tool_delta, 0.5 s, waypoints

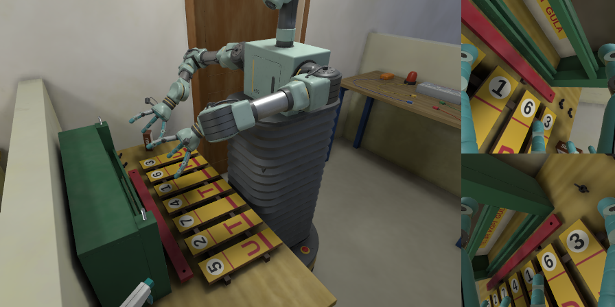R -379 576 1062, -61 57 -54, 43 82 38, 142, tips 0 -82 147, 71 41 147, -71 41 147. L -243 575 843, -76 57 -30, -54 -82 -21, 142, tips 0 82 147, 71 -41 147, -71 -41 147. Base. Camera 764, 0 55 84, 100 0 0

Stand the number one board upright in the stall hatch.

R500500499t500500500i500500500m500500500 L493479526500505496480t500488500i489506500m511506500 B500500500
